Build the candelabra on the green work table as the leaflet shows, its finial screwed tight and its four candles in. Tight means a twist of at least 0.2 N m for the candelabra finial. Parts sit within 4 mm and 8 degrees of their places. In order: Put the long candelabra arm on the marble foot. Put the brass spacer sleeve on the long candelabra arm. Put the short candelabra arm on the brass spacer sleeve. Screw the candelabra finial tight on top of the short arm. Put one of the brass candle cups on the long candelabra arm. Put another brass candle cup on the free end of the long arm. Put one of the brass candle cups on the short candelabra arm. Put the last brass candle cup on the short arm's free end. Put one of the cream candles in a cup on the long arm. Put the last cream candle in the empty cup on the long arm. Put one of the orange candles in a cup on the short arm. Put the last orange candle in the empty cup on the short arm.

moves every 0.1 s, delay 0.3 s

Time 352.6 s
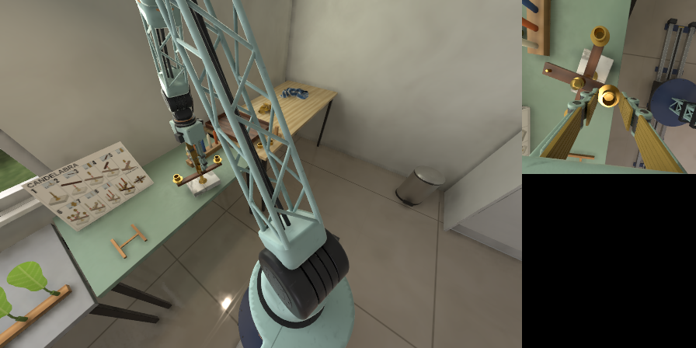C547 R420655416500600500580500441054e461473361

hold
hold
R500500501
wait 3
R498483503
R495469508500501500500
R487469521500503500500
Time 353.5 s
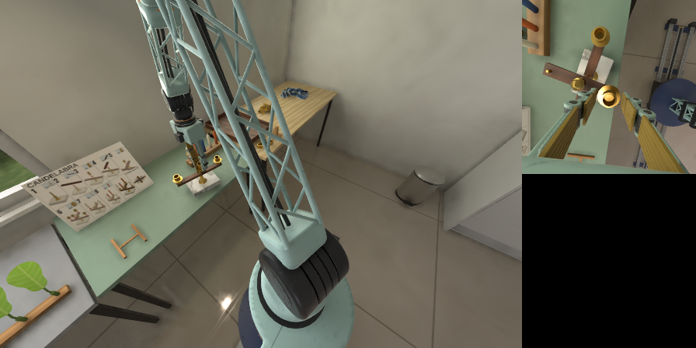C547 R420655416500600500580500441056e461473361

R477481537499504499500
R471492546499503499500
R471499547500503500500
R470505547501504501500
R470509547501504501500
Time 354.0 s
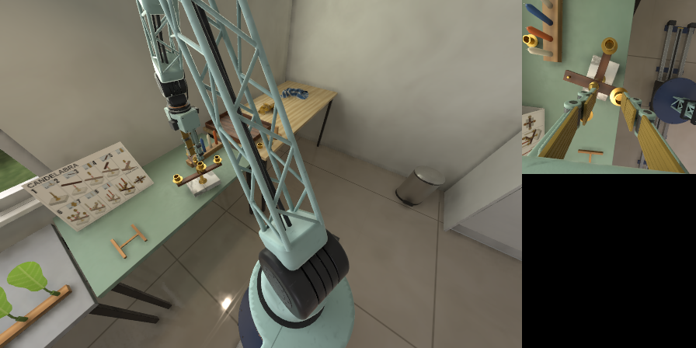C547 R412642427500600500578499437056e460475363

R471509547502504501500
R471510547502504501500
R471510547502504501500
R471511547502504501500
R471511547503504502500
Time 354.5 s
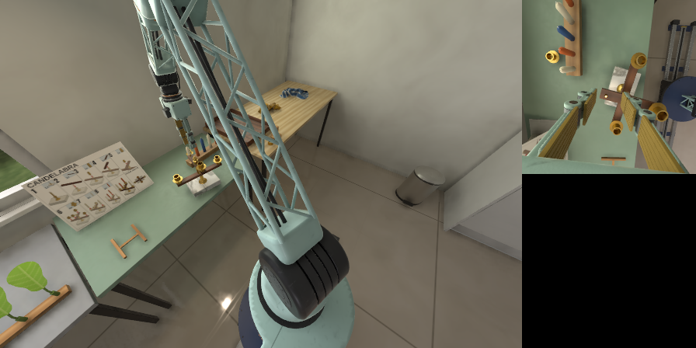C547 R396645452501600498573498432056e450493378

R471512547503504502500
R472516546503504502500
R473522544502504502500
R475529540502504502500
R478535537503504501500
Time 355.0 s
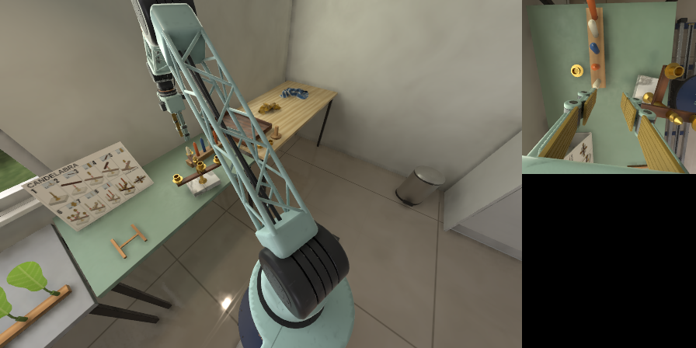C547 R381650477501600498568497427056e440518394

R481542531503504501500
R484548525503504502500
R488552519503504502500
R491553513503503502500
R495547508503502502500
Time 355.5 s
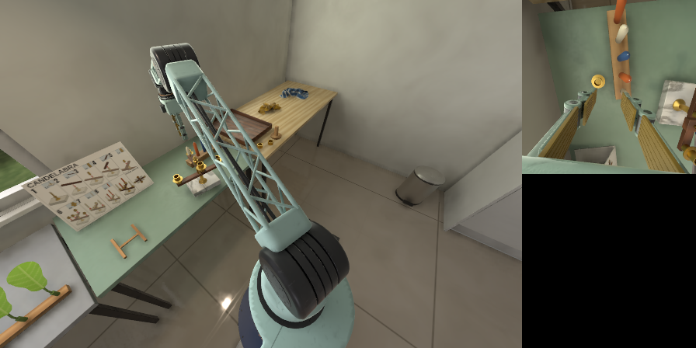C547 R369668496502600498562497422056e432552407

R498538504502502501500
R499522502
R499513501
R500504500
hold
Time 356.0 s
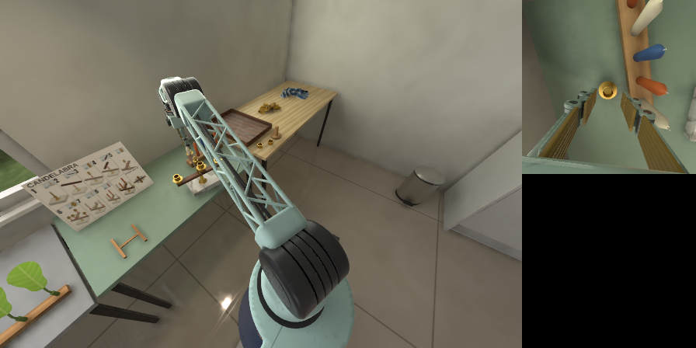C547 R366691501501600499558498418056e429571411

hold
hold
R500512501
R500523501
R500525500
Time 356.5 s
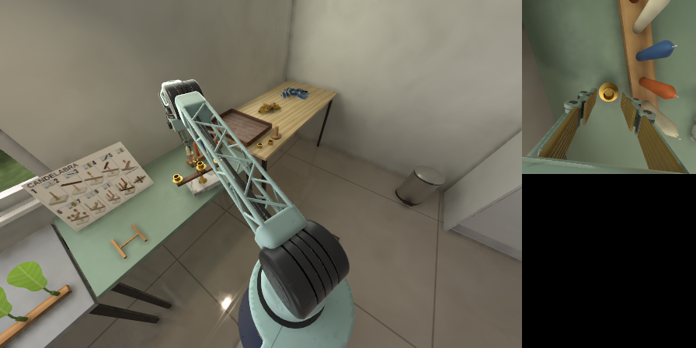C547 R366693502500600500558500418056e429570411

R500516500
R500507500
hold
R500499500
hold
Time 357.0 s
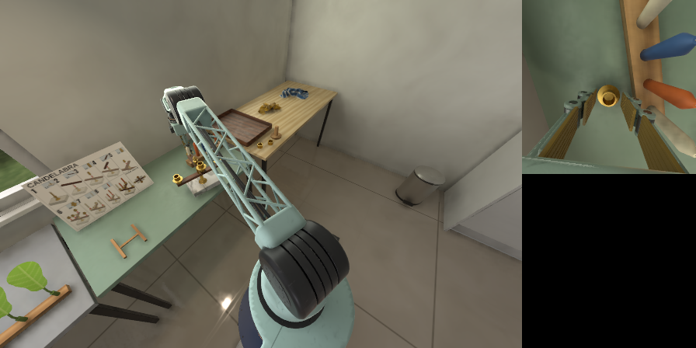C547 R366702502500600500558499418056e429576411

R500500500500500500460
R500500500500500500460
R500500500500500500460
R500500500500500500460
R500499500500500500462
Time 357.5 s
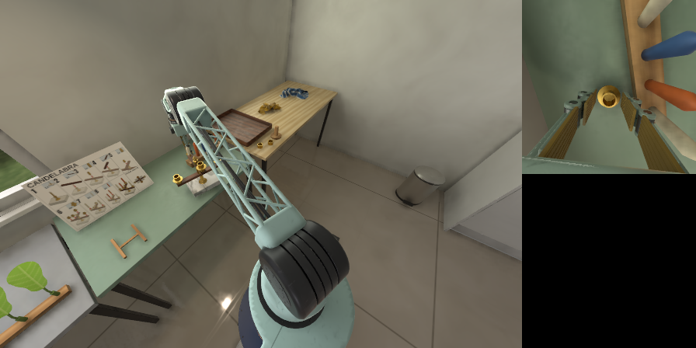C547 R366702502500600500558500418055e429576411

hold
hold
hold
R500483500
R500465499
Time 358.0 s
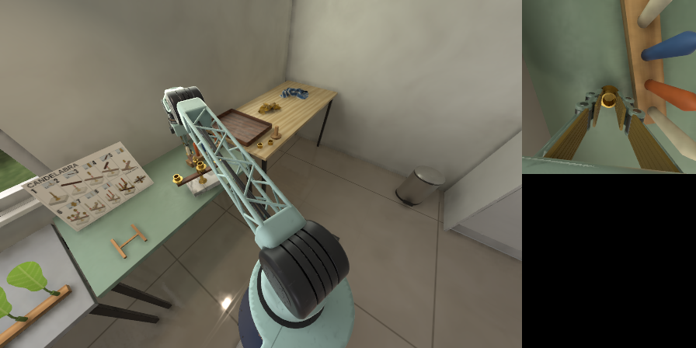C547 R366702502500600500558500418028e429576411

R501449497
R503448494
R506447488
R509448484
R512452478
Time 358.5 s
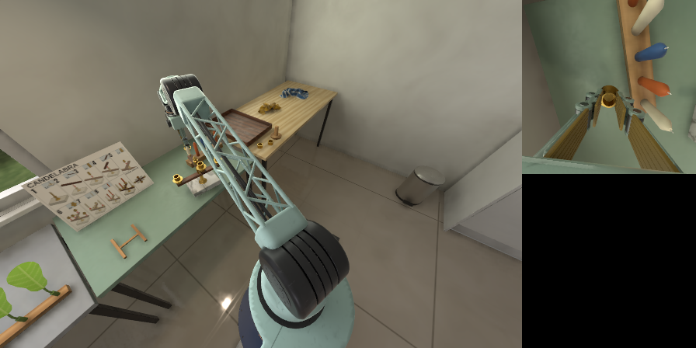C547 R366684500500600501558501418028e431560409

R514456473
R517461467
R520465462
R523472458498500499500
R524477456
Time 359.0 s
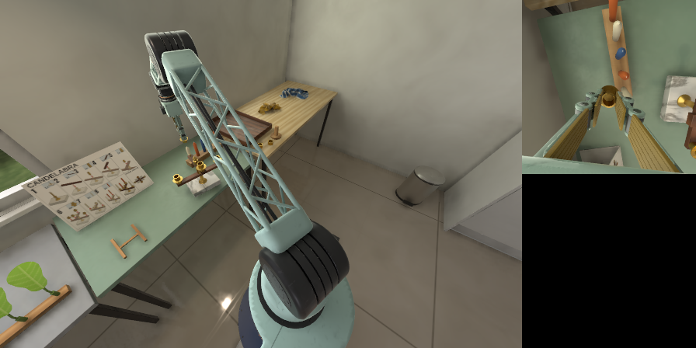C547 R373659488499600502558502418028e437528398

R525482455
R525484454
R525488453
R524491454
R521499460
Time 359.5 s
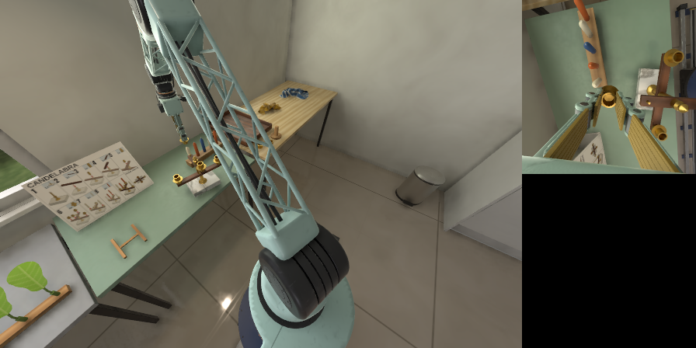C547 R384648466498600502558503419028e444503385

R517506468
R509509482
R503507494
R500505500
R500504501
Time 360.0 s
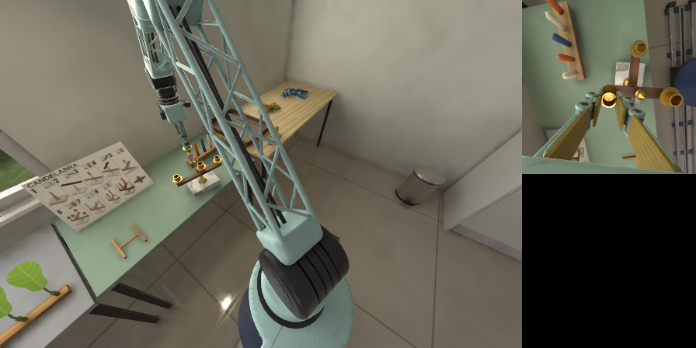C547 R395646445499600502558502418028e451486372

R501502500
hold
R500500500
hold
R500501500
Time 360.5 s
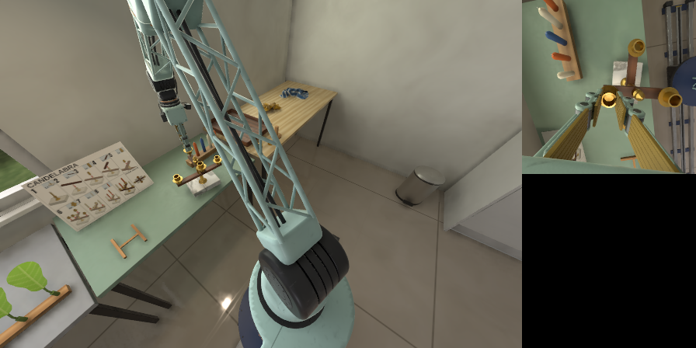C547 R396648445500600500558500418028e450488373

R500504500
R500507500
R500510500
R500510500
R500509500
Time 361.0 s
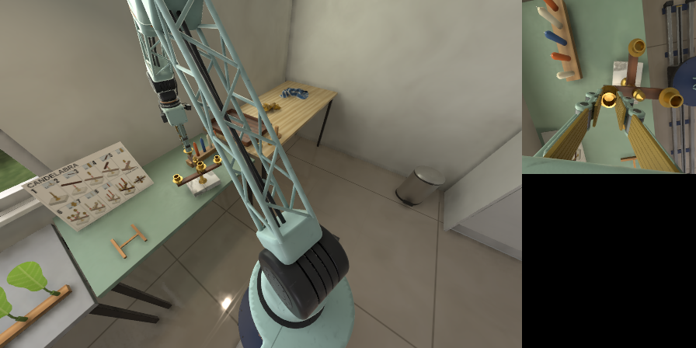C547 R396650445500600500558500418028e450489374

R500507500
hold
R500502500
hold
hold
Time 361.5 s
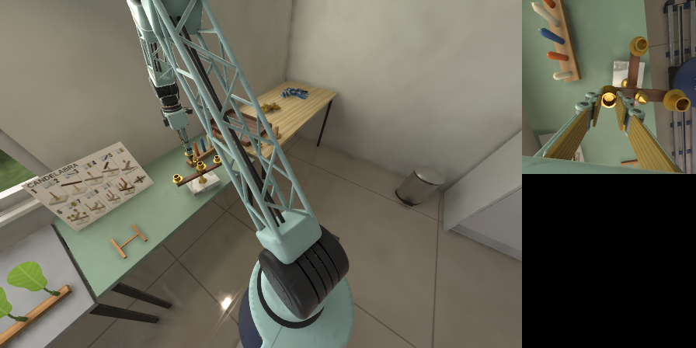C547 R396654445500600500558500418028e449491375

R500502500500500500528
hold
hold
hold
hold
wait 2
